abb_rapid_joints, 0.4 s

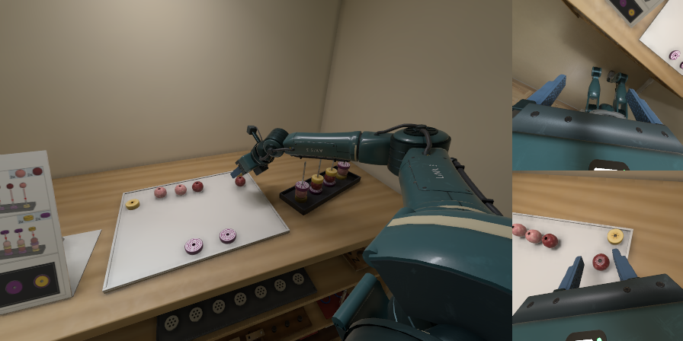R joints 93 71 -103 88 -102 36 19, 604 -430 71, 70 8 -71, 11 -99 0, 53. L joints 146 40 -112 101 -47 99 -124, 376 181 323, 0 0 -100, 0 -100 0, 110. Torso joints 357. Base. Head -41 31. Camera 98 -59 448, 65 -56 -51, -66 -76 0
T_ROB_R: MoveAbsJ [92.5,70.6,-102.9,88.3,-102.2,36.2,19.1], vmax, fine, tool0;
T_ROB_R: g_MoveTo 52.9;
T_ROB_L: MoveAbsJ [145.5,40.3,-112.4,101.0,-47.4,98.7,-124.3], vmax, fine, tool0;
T_ROB_L: g_MoveTo 110.0;
Set_torso [357.0];
Set_base [0.0,0.0,0.0];
Set_head [-40.9,31.0];

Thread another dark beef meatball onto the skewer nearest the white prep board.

T_ROB_R: MoveAbsJ [92.0,69.7,-102.7,86.8,-102.3,35.5,18.8], vmax, fine, tool0;
Set_head [-40.9,30.9];
